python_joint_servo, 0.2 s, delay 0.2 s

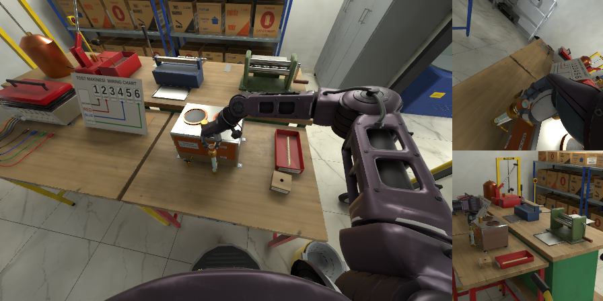R joints 94 26 -107 93 112 -40 -25, 483 44 220, -6 2 -100, 15 99 1, 15, tips 12 24 105, 20 52 106, 6 52 105, -8 36 47, -18 35 43. Torso joints 738. Base. Camera 127 -3 652, 61 -1 -79, -2 -100 0
arm.servo_j([1.648, 0.460, -1.865, 1.621, 1.960, -0.705, -0.441])
arm.gripper.move(0.015)
arm.move_thumb(0.012, 0.024, 0.105)
arm.move_index(0.020, 0.052, 0.106)
arm.move_middle(0.006, 0.052, 0.105)
arm.move_ring(-0.008, 0.036, 0.047)
arm.move_little(-0.018, 0.035, 0.043)
torso.move(0.738)
base.move(0.000, 0.000, 0.000)

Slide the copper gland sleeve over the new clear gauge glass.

arm.servo_j([1.625, 0.457, -1.870, 1.613, 1.945, -0.691, -0.448])
arm.gripper.move(0.000)
arm.move_thumb(0.014, 0.036, 0.102)
arm.move_index(0.018, 0.043, 0.103)
arm.move_middle(0.006, 0.049, 0.104)
arm.move_ring(-0.009, 0.036, 0.047)
arm.move_little(-0.018, 0.034, 0.044)
